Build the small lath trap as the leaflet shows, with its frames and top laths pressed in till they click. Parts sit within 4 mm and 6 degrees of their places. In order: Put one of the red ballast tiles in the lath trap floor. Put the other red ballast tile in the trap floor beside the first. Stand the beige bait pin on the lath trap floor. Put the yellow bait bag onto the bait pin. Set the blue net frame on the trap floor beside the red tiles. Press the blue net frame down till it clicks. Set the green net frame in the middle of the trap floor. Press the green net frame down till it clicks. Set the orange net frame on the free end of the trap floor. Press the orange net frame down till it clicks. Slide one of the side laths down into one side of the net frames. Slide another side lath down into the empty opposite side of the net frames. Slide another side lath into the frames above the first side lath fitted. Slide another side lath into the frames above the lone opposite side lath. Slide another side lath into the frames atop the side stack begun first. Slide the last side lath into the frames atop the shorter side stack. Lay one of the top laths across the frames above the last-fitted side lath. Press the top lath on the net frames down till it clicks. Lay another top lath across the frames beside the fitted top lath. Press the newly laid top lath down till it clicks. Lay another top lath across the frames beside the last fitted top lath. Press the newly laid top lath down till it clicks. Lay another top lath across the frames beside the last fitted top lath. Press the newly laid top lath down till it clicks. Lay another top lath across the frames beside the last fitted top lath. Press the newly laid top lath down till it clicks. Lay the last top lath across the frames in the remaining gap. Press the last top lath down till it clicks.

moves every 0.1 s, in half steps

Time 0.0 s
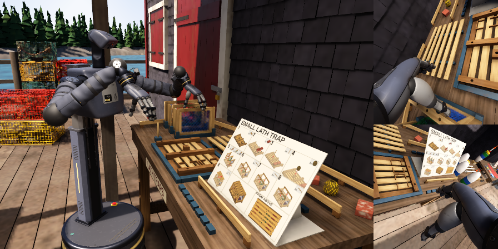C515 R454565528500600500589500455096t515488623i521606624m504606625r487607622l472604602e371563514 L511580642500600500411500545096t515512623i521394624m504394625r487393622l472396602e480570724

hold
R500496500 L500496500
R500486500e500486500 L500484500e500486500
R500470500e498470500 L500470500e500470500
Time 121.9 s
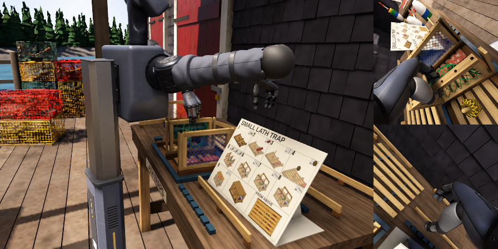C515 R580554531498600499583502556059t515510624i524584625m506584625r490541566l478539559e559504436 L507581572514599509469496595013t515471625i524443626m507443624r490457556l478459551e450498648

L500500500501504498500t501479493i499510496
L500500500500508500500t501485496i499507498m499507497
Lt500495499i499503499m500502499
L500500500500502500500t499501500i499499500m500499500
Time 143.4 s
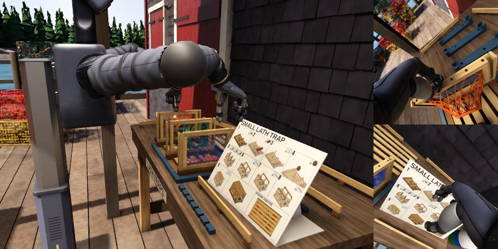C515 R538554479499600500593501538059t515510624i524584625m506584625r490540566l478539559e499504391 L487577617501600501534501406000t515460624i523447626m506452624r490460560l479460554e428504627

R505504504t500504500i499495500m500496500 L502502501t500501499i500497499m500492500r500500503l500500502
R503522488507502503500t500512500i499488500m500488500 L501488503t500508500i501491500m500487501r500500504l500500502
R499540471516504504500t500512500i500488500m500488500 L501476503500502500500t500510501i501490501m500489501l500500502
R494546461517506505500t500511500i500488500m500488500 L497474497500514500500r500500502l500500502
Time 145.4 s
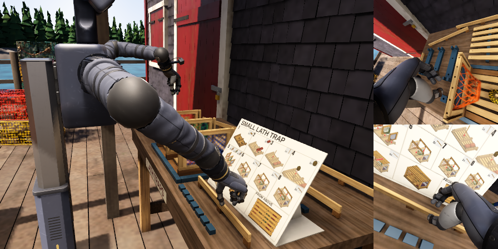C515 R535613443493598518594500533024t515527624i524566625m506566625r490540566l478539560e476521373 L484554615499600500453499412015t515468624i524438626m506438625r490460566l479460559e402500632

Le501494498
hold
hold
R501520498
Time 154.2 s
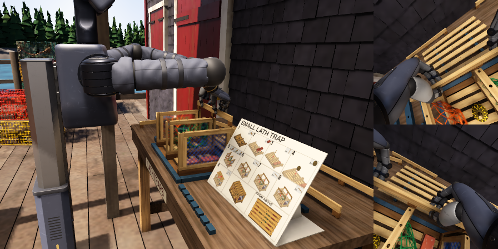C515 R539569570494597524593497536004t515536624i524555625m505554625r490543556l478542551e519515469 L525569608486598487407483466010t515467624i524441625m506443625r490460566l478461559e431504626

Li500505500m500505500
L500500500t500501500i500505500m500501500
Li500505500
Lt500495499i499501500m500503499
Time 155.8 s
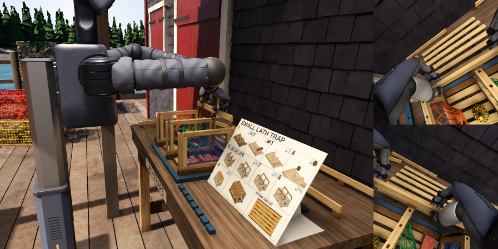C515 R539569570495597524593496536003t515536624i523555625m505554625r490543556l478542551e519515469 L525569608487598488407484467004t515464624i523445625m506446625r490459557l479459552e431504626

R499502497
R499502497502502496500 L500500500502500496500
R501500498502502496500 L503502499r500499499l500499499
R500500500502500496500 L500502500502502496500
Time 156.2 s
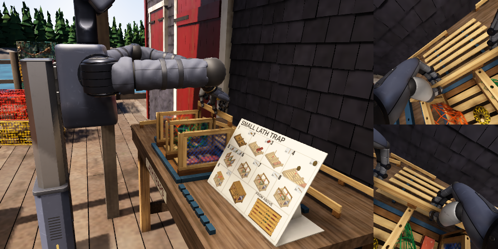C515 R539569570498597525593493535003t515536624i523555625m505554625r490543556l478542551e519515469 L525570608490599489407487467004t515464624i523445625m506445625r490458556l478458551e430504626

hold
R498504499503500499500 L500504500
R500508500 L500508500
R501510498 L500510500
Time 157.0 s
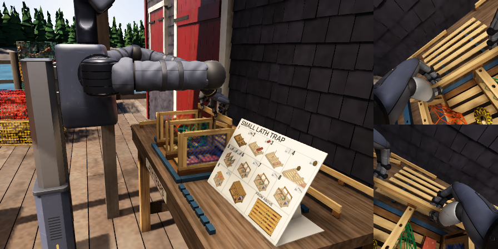C515 R539573571499597526593492535004t515536624i524555625m505554625r490543556l478542551e519517469 L525573608491599489406488468004t515464624i523445625m506445625r490458556l478458551e430506626

R501508498 L499508497
R501506498 L499504497
L500502500
hold
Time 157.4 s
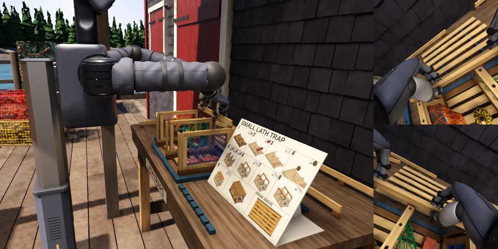C515 R539574570499597526593492535004t515536624i523555625m505554625r490543556l478542551e519518468 L525574608491599489406488468004t515464624i523445625m506445625r490458556l478458551e430506626

hold
R500520500 L500520500
R500544500 L500544500
R500558500e497528507 L500558500e510516497
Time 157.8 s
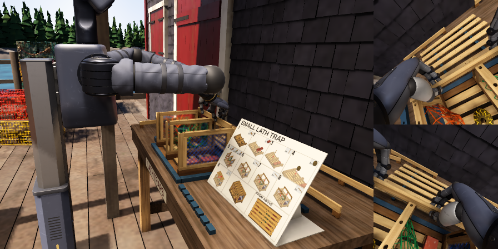C515 R539580570499597526593492535004t515536624i523555625m505554625r490543556l478542551e519521469 L525580608491599489406488468004t515464624i523445625m506446625r490458556l478458551e431508626

R500564500e496526509 L500564500
R500564500e495534507 L500566500
R498566499e494540510 L498566499
R498566499 L500566500
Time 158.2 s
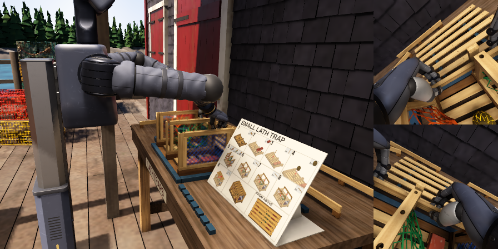C515 R538595570499597526593492535004t515536624i523555625m505554625r490543556l478542551e518528471 L525595608490599489406487468004t515465624i523445625m506446625r490458556l478458551e434513625

R501564498 L500564500
R501558498 L500558500
R501548498 L500548500
R498532499 L498534499t501481493m499511495r500499500
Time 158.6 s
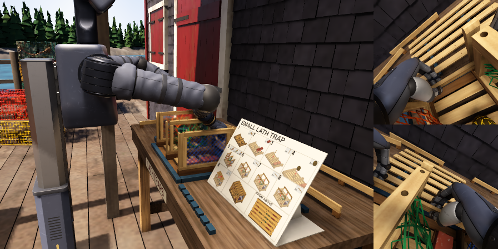C515 R539607570499597526593492535004t515536624i523555625m505554625r490543556l478542551e516536472 L525607608490599489406487468004t515464624i523445625m506446625r490458556l478458551e436520624

R498518499 L498520499
R500508500
hold
hold
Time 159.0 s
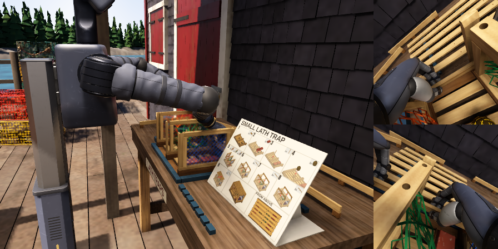C515 R539609570499597526593492535004t515536624i523555625m505554625r490543556l478542551e515538472 L525609608491599489406488468004t515465624i523445625m506446625r490457556l478458551e437522624

Rt501514496i498492497m500492496 Lt501485495i499506498m500508496
Rt500505499i499497499m500497499 Lt500495499i500502500m500503499
Rt500499500i500501500m500501500 Lt500501500i500499500m500499500
Rt500498500i500502500m500502500 Lt500502500i500498500m499498500
Rt500497500i500503500m500503500 L500502500t500503500i500497500m500497500
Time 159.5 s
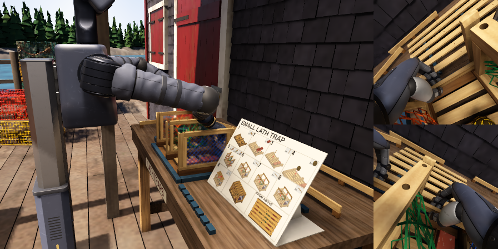C515 R539608570499597526593492535007t515533624i523556625m506556625r490543556l478542551e515538472 L525609608491599489406488468008t515467625i524444625m506444626r490457556l478458551e437522624

Rt500497500i500504500m500504500 Lt500504500i500496500m500496500
Rt500496500i500506500m500506500r500498504l500498504 Li500494500m500493500r500502503l500502503
Rt500499500m500505500r500499504l500499503 Lt500501500r500503504l501503505
Rr500498507l501498506 Lm500497500r500502506l500501503
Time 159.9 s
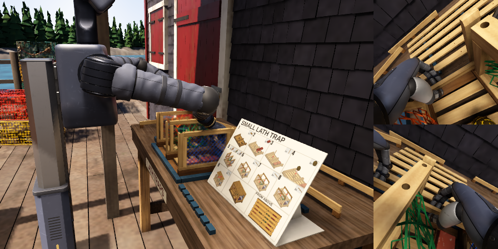C515 R539609570499597526593492535017t515530624i523562625m506561625r490541559l478540554e515538472 L525609608490599489406487468018t515470625i524438625m506438626r490459559l478460553e437522624

Rm501502500l500500503 Ll501501505
R500496500r500500504l500500503 L500494500
R500478500r500500502l500500502e504480500 L500476500r500500502l501501504e500482504
R500454500r500500502e509466499 L500454500r500500502l500500502
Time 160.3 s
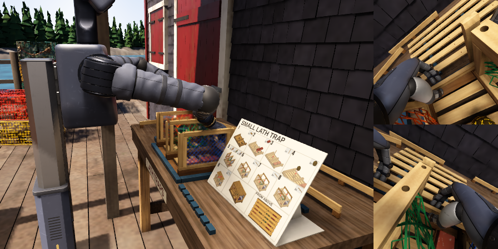C515 R539607571499597526593492535017t515531624i523563625m506563625r490541564l478540558e516536472 L525607608491599489406488468018t515470625i524437625m506437626r490460563l479461558e437520624

R498436499 L498436499r500500502
R498430499r500500501l501500501 L499428497r500500502
R498428499r500500501 L500424500
R501428498e508454497 L500426500
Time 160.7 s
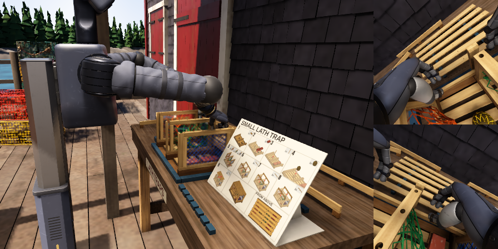C515 R538592570499596526593491535017t515531624i523563625m507563625r490540566l479540559e518528470 L525592608491599489406488468018t515470625i524437625m506437626r490460566l478461559e433513626

R501430498l500499501 L500426500
R500432500 L500426500e491466501
R500436500 L500424500e492464499
R500442496498500499500 L497428503500498500500t500503500i500497500m501497500
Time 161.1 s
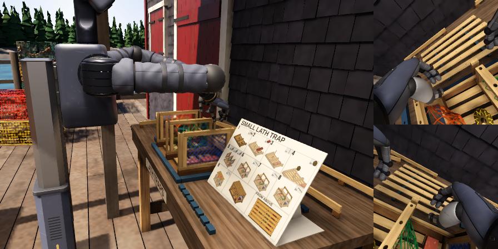C515 R539577570499597526593491535017t515531624i523563625m507563625r490540566l478539560e519519469 L525575608491599489406488468018t515470625i524437625m506437626r490460566l479461559e431506626

R503452471 L481444527501488498500
R504460443496500500500 L462464556499476497500i500497500
R505470424494500500500e511468435 L448490574500468496500
R505480418494500500500 L441510582500466496500
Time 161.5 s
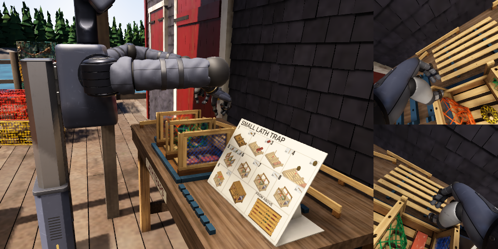C515 R539568559500597523593492535017t515531624i523563625m507563625r490540566l478539560e521513459 L518567619495599488412490453024t515473625i524434625m507434626r490460566l479461559e421504629

R507484414495500502500 L440524584500466496500e437514517
R507488414495500502500 L442528584502466496500e443514513
R509488415494500500500 L445528583502464494500e446516510
R507490414494500500500 L443528583502464494500e449516508
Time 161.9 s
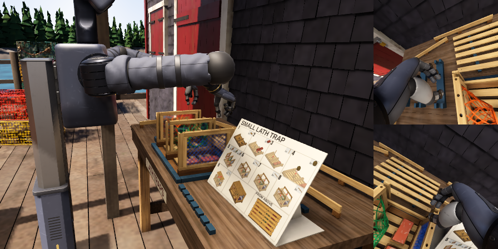C515 R541565540499598519593494535017t515531624i523563625m507563625r490540566l478539560e521509441 L506573638502599488428493431024t515473625i524434625m507434626r490460566l479461559e407507633

R506488416494500500500 L441528582502464494500
R506488416493498501500 L440528584502464496500
R506486416493498501500 L442530584503466497500
R507488419494500500500e478490426 L445530581504466495500
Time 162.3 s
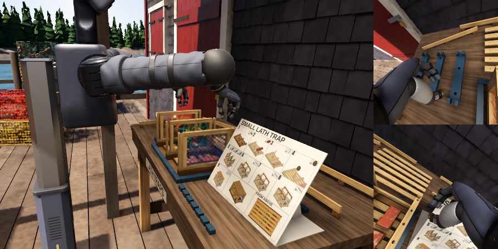C515 R542562521499599515593495536017t515531624i523563625m507563625r490540566l478539560e518508424 L493579657508599491448496414024t515473625i524434625m507434626r490460566l479461559e397512634

R507490425494500500500e476486436 L446534580504464495500
R504490431494500500500 L444538579503464497500
R505492435496500500500 L444540579503464497500
R506490438496500500500 L447542578506464496500e500508500
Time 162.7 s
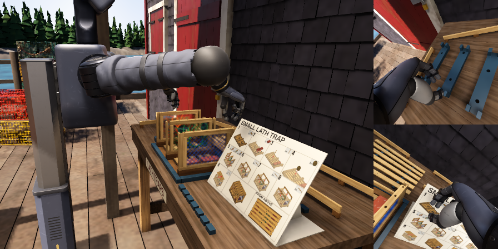C515 R543560506500599511593496536017t515531624i523563625m507563625r490540566l478539560e513507410 L481587674513599496474500404024t515473625i524434625m507434626r490460566l479461559e393515634

R506490433496500500500 L448544576506464496500e506504500
R505492429494500500500 L448542576505464498500
R507490425494500500500 L448542576505464498500
R507488425493498501500 L448542576505466498500
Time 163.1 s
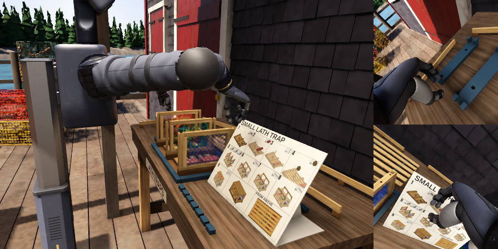C515 R544558490500600507593497536017t515531624i523563625m507563625r490540566l478539560e505507398 L470597692516599504501503400024t515473625i524434625m507434626r490460566l479461559e395517634

R507488423 L448542576505464498500
R506490422494500500500 L448544576507464499500
R506490421494500500500 L448544576507464499500
R506488422494500500500 L451544573506466500500
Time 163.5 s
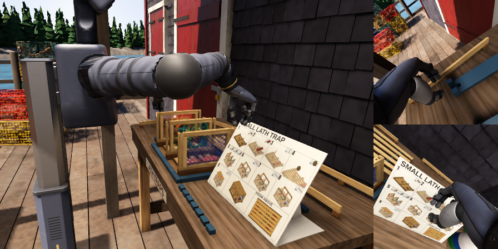C515 R546556472500600503593499537017t515531624i523563625m507563625r490540566l478539560e494510386 L458607709515598512528507404024t515473625i524434625m507434626r490460566l479461559e403523634

R505490435496500500500 L460538561504472500500
R504494452496500500500 L470532546504478500500
R504498474 L484518524
L497506507502496501500
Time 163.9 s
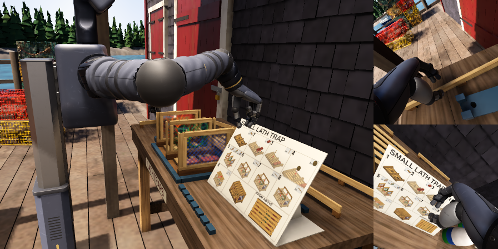C515 R547554461500600500593500537017t515531624i523563625m507563625r490540566l478539560e487512380 L451613720513598516543509410024t515473625i524434625m507434626r490460566l479461559e412532631

hold
R497500501
L498502499
L500520500
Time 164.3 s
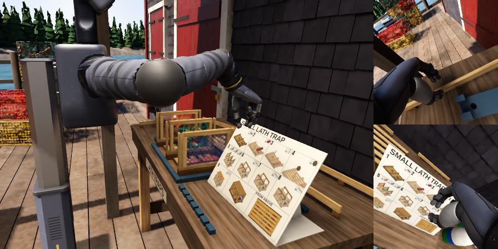C515 R546554462500600500593500537017t515531624i523563625m507563625r490540566l478539560e488512380 L451614720513598517544510411024t515473625i524434625m507434626r490460566l479461559e413532631

L500538500
L502540501
L502532501
L500518500
